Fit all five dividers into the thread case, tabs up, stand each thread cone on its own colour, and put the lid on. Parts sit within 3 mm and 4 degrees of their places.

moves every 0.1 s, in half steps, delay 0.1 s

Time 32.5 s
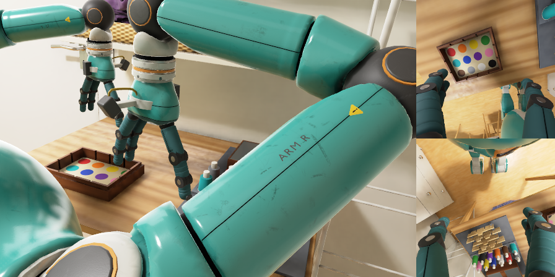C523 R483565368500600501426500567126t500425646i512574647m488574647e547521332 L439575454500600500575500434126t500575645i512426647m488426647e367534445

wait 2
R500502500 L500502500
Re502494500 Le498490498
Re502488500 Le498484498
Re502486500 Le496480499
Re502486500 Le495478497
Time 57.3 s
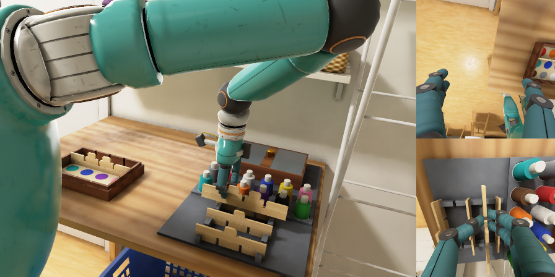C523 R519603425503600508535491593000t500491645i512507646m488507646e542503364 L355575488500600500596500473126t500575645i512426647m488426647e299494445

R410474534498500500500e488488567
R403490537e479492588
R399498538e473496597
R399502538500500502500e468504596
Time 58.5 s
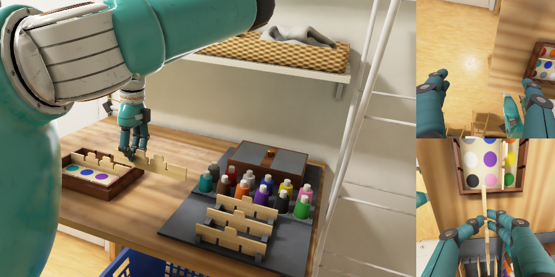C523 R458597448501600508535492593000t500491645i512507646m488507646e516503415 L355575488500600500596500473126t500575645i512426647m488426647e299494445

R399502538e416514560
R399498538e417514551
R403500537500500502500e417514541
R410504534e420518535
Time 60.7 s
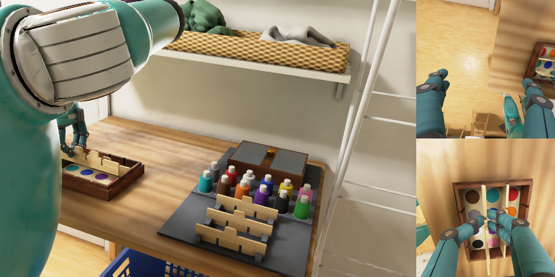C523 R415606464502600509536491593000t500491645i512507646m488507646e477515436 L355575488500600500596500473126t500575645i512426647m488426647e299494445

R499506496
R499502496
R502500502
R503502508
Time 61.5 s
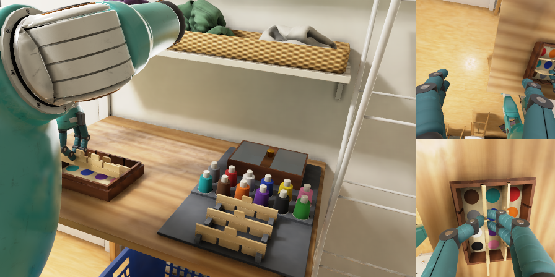C523 R416608464501600509536491593000t500491645i512507646m488507646e478516436 L355575488500600500596500473126t500575645i512426647m488426647e299494445

R499502496
hold
R500500502t500522488i500480490
R503502506
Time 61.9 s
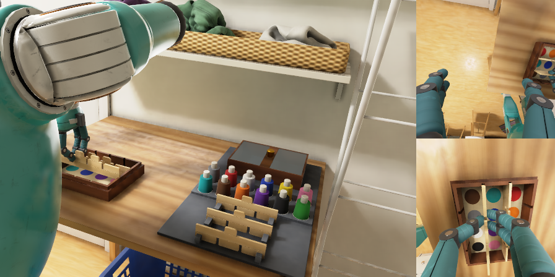C523 R416609463501600509536491593000t500491645i512507646m488507646e478517436 L355575489500600500596500473126t500575645i512426647m488426647e299494445

R501506504499500496500
R496508501
R496508499499500496500
hold
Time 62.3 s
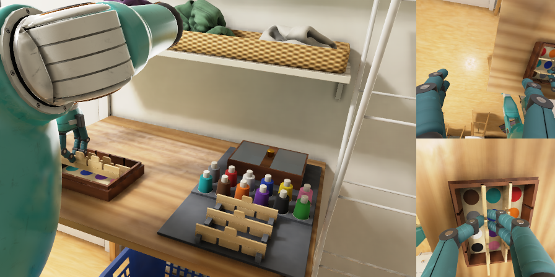C523 R415610464504600509536490593000t500491645i512507646m488507646e476518436 L355575488500600500596500473126t500575645i512426647m488426647e299494445

hold
hold
R500508500
R498518500500500498500
R498524500
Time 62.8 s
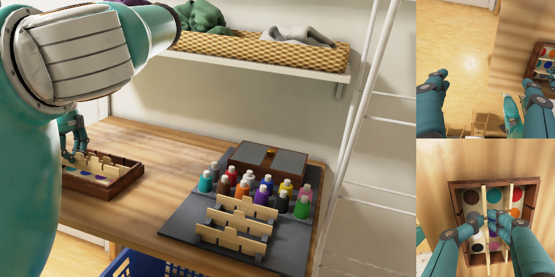C523 R416611464504600509536490593000t500491645i512507646m488507646e476518436 L355575488500600500596500473126t500575645i512426647m488426647e299494445

R500522500
R500516500e494504501
R500510500
R500504500
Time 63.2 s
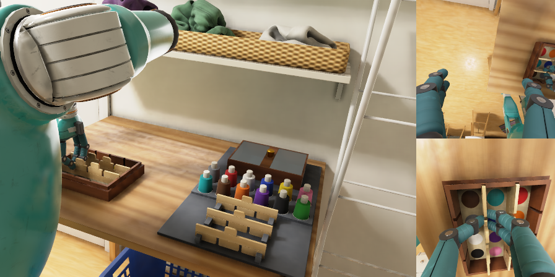C523 R415615464505600509536490593000t500491645i512507646m488507646e474521437 L355575488500600500596500473126t500575645i512426647m488426647e299494445

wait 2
Rt500512495i500490495m500490495
Rt500499500i500499500m500499500
Rt500499500i500501500m500501500
R500502500t500498500i500502500m500503500
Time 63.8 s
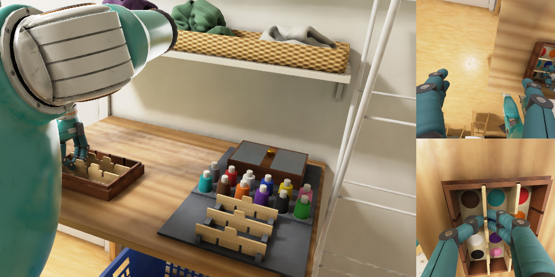C523 R415616464505600509536490593002t500490645i512508647m488508647e474521437 L355575488500600500596500473126t500575645i512426647m488426647e299494445

Rt500497500i500504500m500504500
Rt500495500i500506500m500506500
hold
Rm500503500
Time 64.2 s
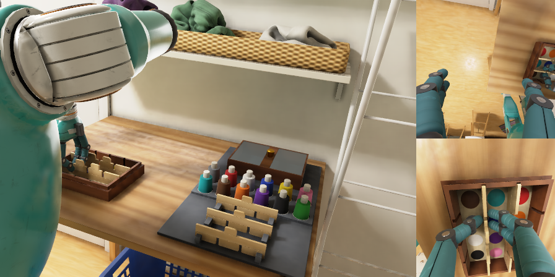C523 R415616464505600509536490593010t500485645i512513647m488513647e474521437 L355575488500600500596500473126t500575645i512426647m488426647e299494445

hold
hold
R500488500
R500466500
R509446495
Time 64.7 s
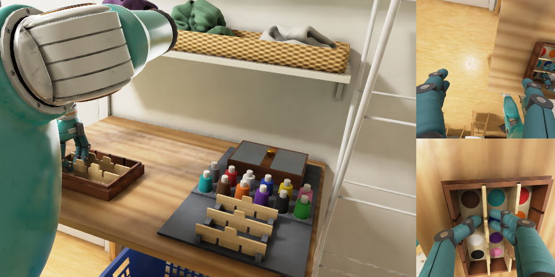C523 R415615464505600509536490593014t500484645i512515647m488515647e474521437 L355575488500600500596500473126t500575645i512426647m488426647e299494445

R528438484
R552442468
R574458454e575450474
R590476443e586458466
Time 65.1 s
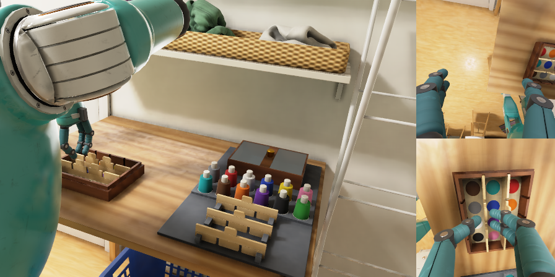C523 R421603460505599509536490593014t500484645i512515647m488515647e482512435 L355575488500600500596500473126t500575645i512426647m488426647e299494445

R596490439e591472460
R596498439498500500500e592482453
R596500439e589484446
R596500439498500500500e587486438
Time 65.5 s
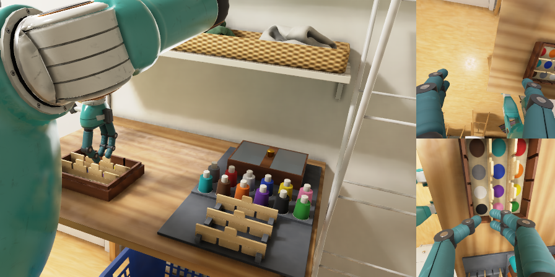C523 R441600448504599509536490593014t500484645i512515647m488515647e501505426 L355575488500600500596500473126t500575645i512426647m488426647e299494445

R596500439e586488430
R596500439498500500500e583490422
R594500441e579490413
R594500441498500500500e576490401
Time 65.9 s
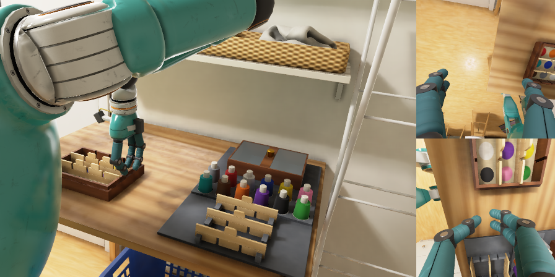C523 R462600435504600509536491593014t500484645i512515647m488515647e520502411 L355575488500600500596500473126t500575645i512426647m488426647e299494445

R596500439e568490390
R596502439498500500500
R596498440
R596498440
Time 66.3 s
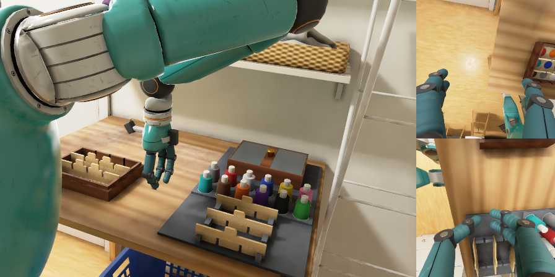C523 R482600422503600508536491593014t500484645i512515647m488515647e535500387 L355575488500600500596500473126t500575645i512426647m488426647e299494445

R596500440500500500500
R594502441
R592504443
R587506446
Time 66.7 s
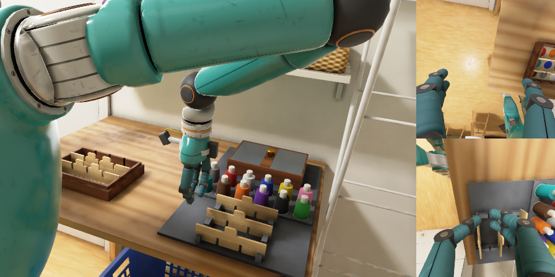C523 R503600409503600508536492593014t500484645i512515647m488515647e541501356 L355575488500600500596500473126t500575645i512426647m488426647e299494445

R576510454
R557516465
R537524478
R519522489
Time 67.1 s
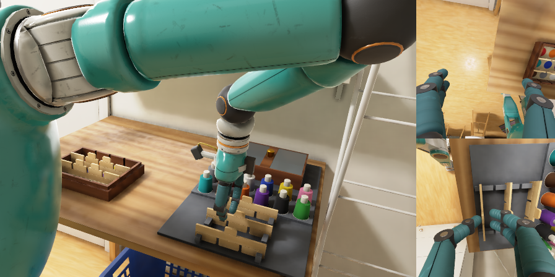C523 R519602398503600508536492593014t500484645i512515647m488515647e539502336 L355575488500600500596500473126t500575645i512426647m488426647e299494445

R508512497
hold
R498500500
hold
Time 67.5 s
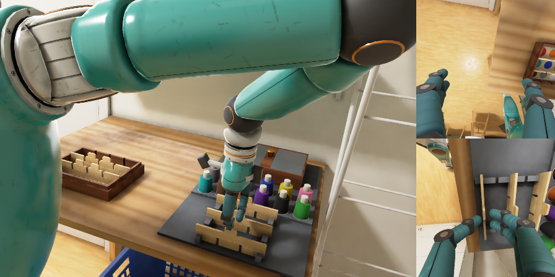C523 R522605397503600508536492593014t500484645i512515647m488515647e539502335 L355575488500600500596500473126t500575645i512426647m488426647e299494445

hold
R500500500
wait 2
R502514500
R502530498500498500500
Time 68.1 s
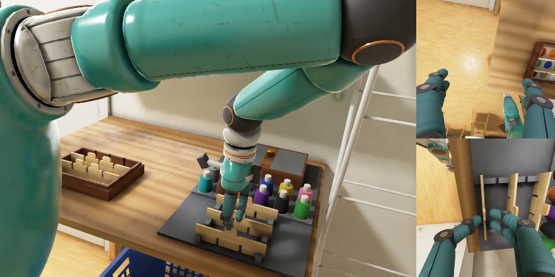C523 R521605397503600507536492593014t500484645i512515647m488515647e539502336 L355575488500600500596500473126t500575645i512426647m488426647e299494445

R502540498
R500540498
R500532500
R500522500
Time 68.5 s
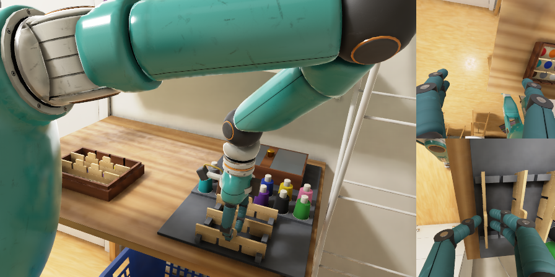C523 R522613397503600507535492593014t500484645i512515647m488515647e541503342 L355575488500600500596500473126t500575645i512426647m488426647e299494445

R500512500
hold
hold
hold
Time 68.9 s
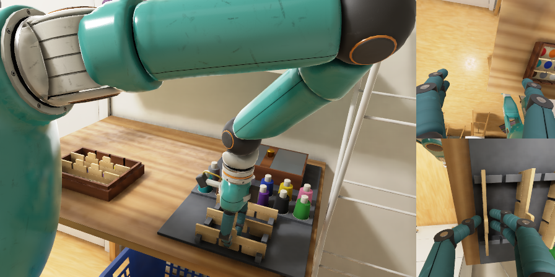C523 R522616397503600508535492593014t500484645i512515647m488515647e541504345 L355575488500600500596500473126t500575645i512426647m488426647e299494445

Rt500505500i500494500m500495500
hold
Rt500505500i500494500m500495500
Rt500505500i500494500m500495500
Rt500505500i500494500m500495500
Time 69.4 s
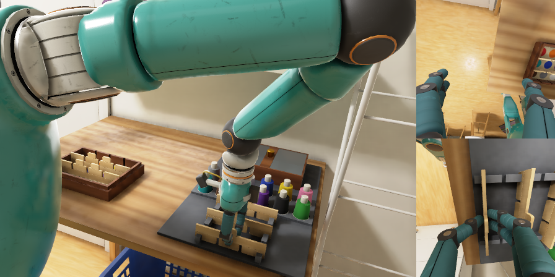C523 R522616397503600508535492593004t500489646i512510647m488510647e541504345 L355575488500600500596500473126t500575645i512426647m488426647e299494445

Rt500500499i500499499m500494500
Rt500509496i500492496m500493497
Rt500519490i500485492m500487493
Rt500526485i500480490m500482490
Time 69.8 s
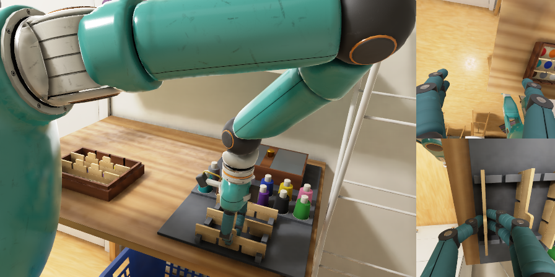C523 R522616397503600508535492593000t500490645i512507647m488507647e541504345 L355575488500600500596500473126t500575645i512426647m488426647e299494445

hold
R500488500t500524486i500480490m500482490
R500470500
R498448502
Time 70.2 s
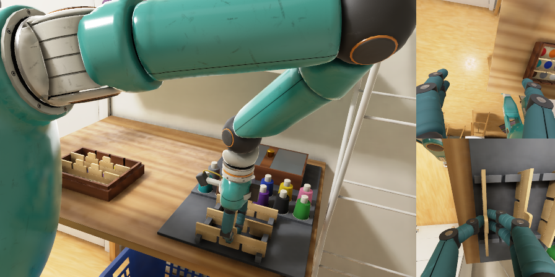C523 R522614397503600508535492593000t500491645i512507647m488507646e541504344 L355575489500600500596500473126t500575645i512426647m488426647e299494445

R495432505
R478430516
R451442536500496500500
R429462552500486500500
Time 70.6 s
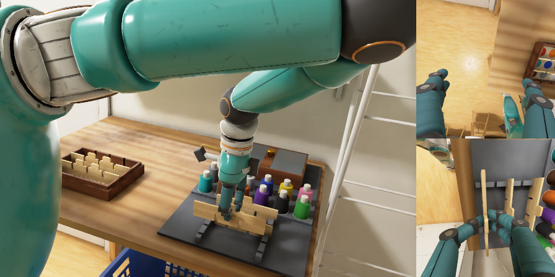C523 R518600399503600508535492593000t500491645i512507647m488507646e539502335 L355575488500600500596500473126t500575645i512426647m488426647e299494445

R422484557498474500500
R422496555498466502500
R423500552500462502500
R425502552500462502500
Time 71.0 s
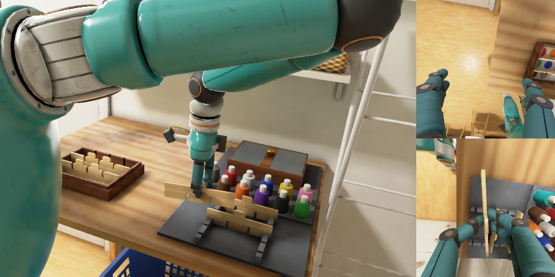C523 R502597411501600507515493599000t500491645i512507647m488507646e541501353 L355575489500600500596500473126t500575645i512426647m488426647e299494445

R427502552500462502500
R429500552500462502500
R427500552502462502500
R427500552500462502500
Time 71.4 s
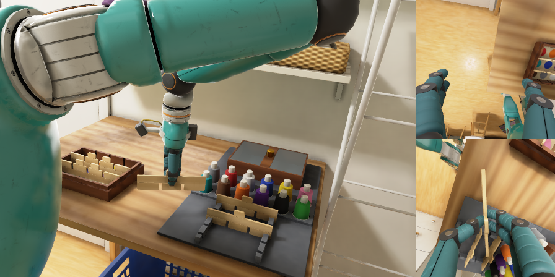C523 R484597423498600507483492598000t500491645i512507647m488507646e538503381 L355575489500600500596500473126t500575645i512426647m488426647e299494445

R427500552500462502500
R427500552500462502500e453500590
R427500552500462502500
R429500552500462500500
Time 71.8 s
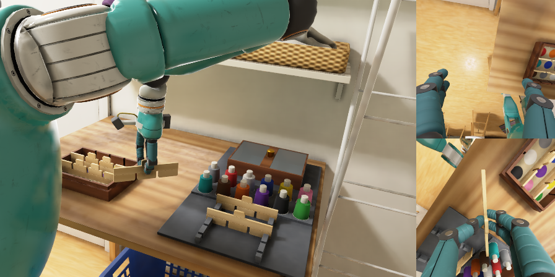C523 R470597433495600506459493591000t500491645i512507647m488507646e532504396 L355575489500600500596500473126t500575645i512426647m488426647e299494445

R429502552500462500500
R427500554502462502500
R427500554500462502500
R427500552500462502500e436506559
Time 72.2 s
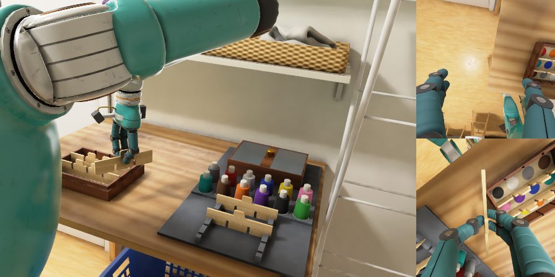C523 R454597445493600505435492576000t500491645i512507647m488507646e520505412 L355575488500600500596500473126t500575645i512426647m488426647e299494445

R427500552500462502500
R427500552500462500500
R427500554500462500500
R425500554500464502500
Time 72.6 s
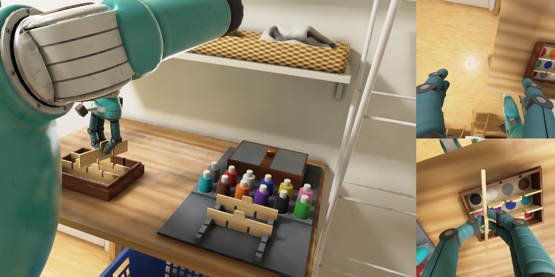C523 R438597456492600501417493555000t500491645i512507647m488507646e506508424 L355575488500600500596500473126t500575645i512426647m488426647e299494445

R422502557502468502500
R425506552502478500500e422520534
R436514544500490500500e429518527
R455522533
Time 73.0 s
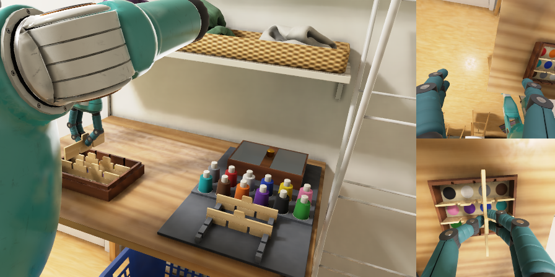C523 R422598467492600500407493537000t500491645i512507647m488507646e490513433 L355575489500600500596500473126t500575645i512426647m488426647e299494445

R475528520
R489522510
R496512503502500500500
hold
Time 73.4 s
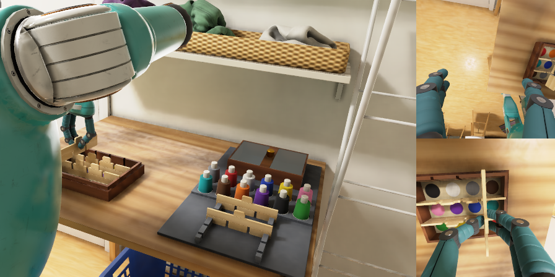C523 R417603471492600499407492537000t500491645i512507647m488507646e481518435 L355575488500600500596500473126t500575645i512426647m488426647e299494445

hold
hold
hold
R500510498500498502500
R500520498
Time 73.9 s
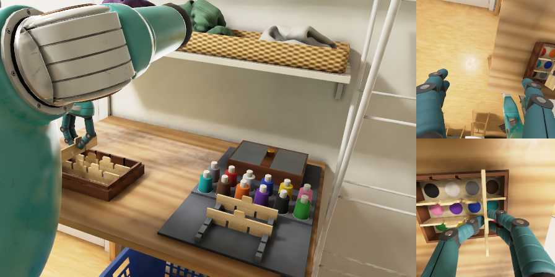C523 R416603471492600500407492536000t500491645i512507647m488507646e481518435 L355575488500600500596500473126t500575645i512426647m488426647e299494445

R500520498498498502500
R500512500
R500510500
R500510500
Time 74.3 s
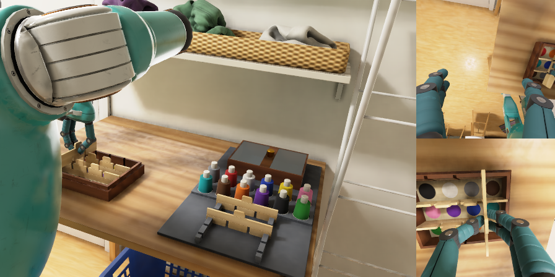C523 R416606471490600499407491535000t500491645i512507647m488507646e482520435 L355575488500600500596500473126t500575645i512426647m488426647e299494445

R502506500
R504502497
R500500500
R494502503
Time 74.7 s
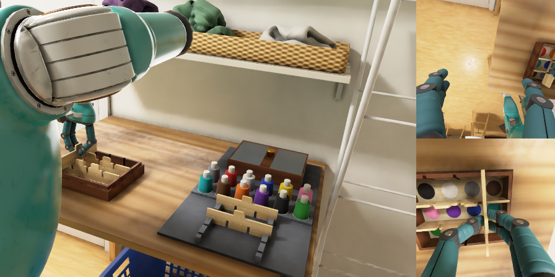C523 R417608470490600499407491535000t500491645i512507647m488507646e482521435 L355575488500600500596500473126t500575645i512426647m488426647e299494445

R494504503
R500506500498500500500
hold
R502504500500500500500
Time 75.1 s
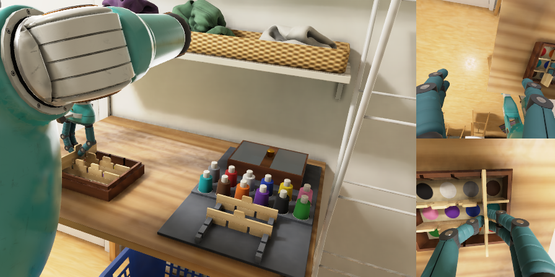C523 R416609471490600499407491535000t500491645i512507647m488507646e481522436 L355575488500600500596500473126t500575645i512426647m488426647e299494445

R504502499
R506502497
R498502500
R492502503
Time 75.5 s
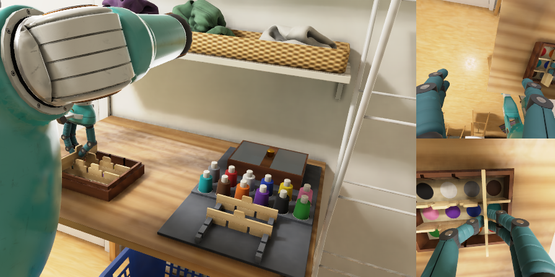C523 R417609471490600499407491535000t500491645i512507647m488507646e482522435 L355575488500600500596500473126t500575645i512426647m488426647e299494445

R496504501502500500500
R500506498504500499500
R502506498
R502502498
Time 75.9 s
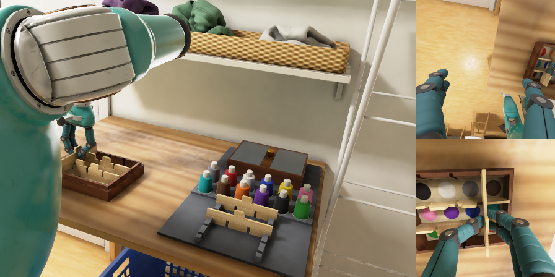C523 R416610471491600500407491535000t500491645i512507647m488507646e481523436 L355575488500600500596500473126t500575645i512426647m488426647e299494445

hold
hold
R500506500502500502500
R500512500
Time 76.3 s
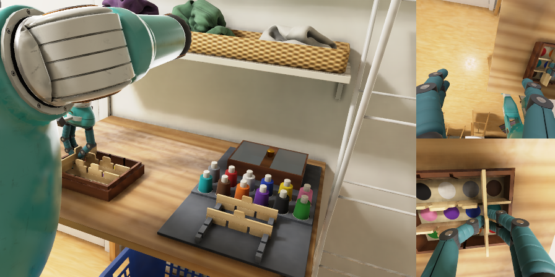C523 R416610470491600501407491535000t500491645i512507647m488507646e481523436 L355575488500600500596500473126t500575645i512426647m488426647e299494445

R502514498502500502500
R502510500
R502514500
R500518500e492506501
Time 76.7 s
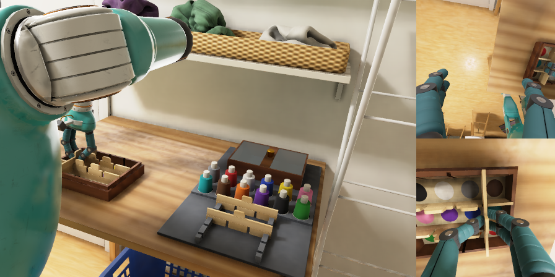C523 R417613470489599502407489535000t500492645i512507647m488507646e482524435 L355575488500600500596500473126t500575645i512426647m488426647e299494445

R500518500
R500512500
hold
hold
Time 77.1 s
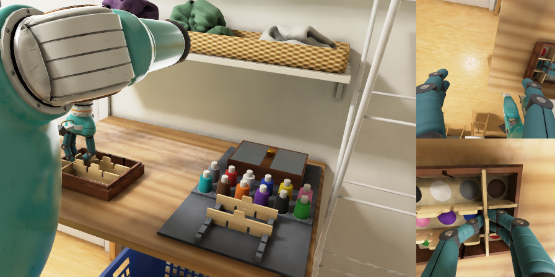C523 R416616470489599502407489535000t500492645i512507647m488507646e481526435 L355575488500600500596500473126t500575645i512426647m488426647e299494445

hold
Rt500512495i500490496m500490496
Rt500499500i500499500m500499500
Rt500499500i500501500m500501500
Rt500498500i500502500m500503500
Rt500497499i500503499m500504499
Rt500495500i500506500m500505500
Ri500505500
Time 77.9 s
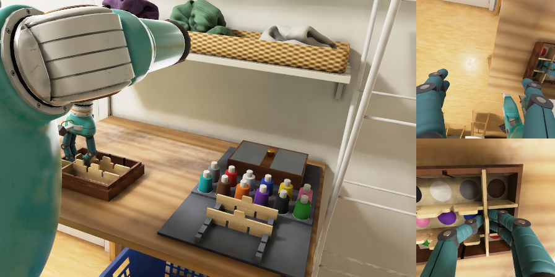C523 R417616470490599502407489535005t500488645i512510647m488510646e481526435 L355575488500600500596500473126t500575645i512426647m488426647e299494445

hold
R500488500
R500468500m500501500
R510448496
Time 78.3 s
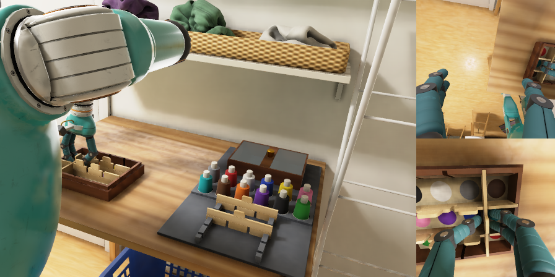C523 R417615470490599502407489535013t500484645i512515647m488514647e481525435 L355575488500600500596500473126t500575645i512426647m488426647e299494445

R526436488500502500500
R549440476500510500500e554448481
R571456463498522500500e570450471
R582476455498532498500
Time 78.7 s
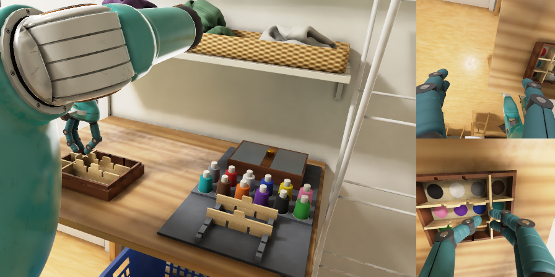C523 R422603468490599503408489538014t500484645i512515647m488515647e489516433 L355575489500600500596500473126t500575645i512426647m488426647e299494445

R582490455498536498500
R582496457500538498500
R582498457500540500500
R580500457498540500500e565480451
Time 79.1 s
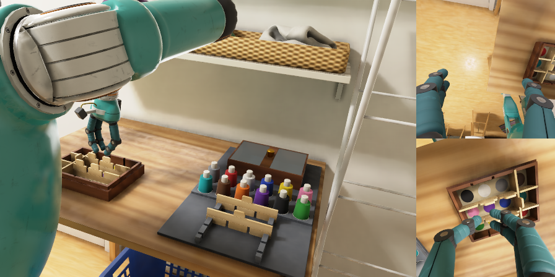C523 R442600457492599506423490563014t500484645i512515647m488515647e509509422 L355575489500600500596500473126t500575645i512426647m488426647e299493445

R580500457498538498500
R579500459500538498500
R579500459500538498500
R580500457498538498500
